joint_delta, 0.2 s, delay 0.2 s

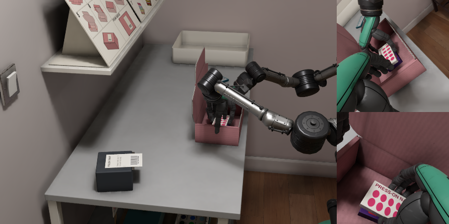R joints 59 22 -44 101 24 -82 54, 612 -37 839, 8 21 -97, 100 -5 7, 49, tips 16 12 125, 21 75 125, 4 75 126, -12 74 122, -27 70 109. L joints 90 31 -58 66 102 -92 -63, 600 127 916, -1 0 -100, 11 99 0, 88, tips 15 5 124, 21 -98 125, 4 -98 125, -12 -99 122, -27 -95 107. Torso joints 162. Base. Camera 498 1596 1706, 17 -88 -45, -98 -18 -2

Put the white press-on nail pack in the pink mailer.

R498500499498500501501510t500493500i500508500m500509500r500510500l500510500 L500499500498500500499501i500501500m500500500r500500500l499496498 B500500500
